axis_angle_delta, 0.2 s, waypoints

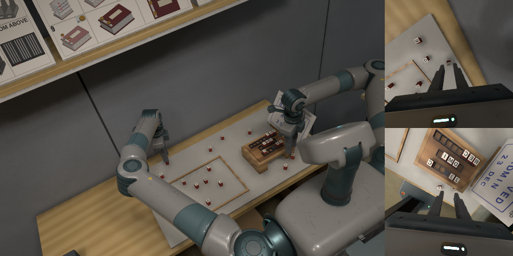R 447 -209 933, 1 -1 -100, 41 -91 2, 33. L 763 246 888, 4 -2 -100, 93 -38 5, 28. Base. Camera -229 418 1968, 69 -23 -69, -46 -87 -17

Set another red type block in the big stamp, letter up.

right position: 0.3 -2.4 -3.8; rotation: 0.02 0.02 -1.00 21.4; gripper: 3.5
left position: 0.1 0.0 0.0; rotation: 0.25 -0.11 -0.96 0.8
base: 0.0 -0.1 0.0
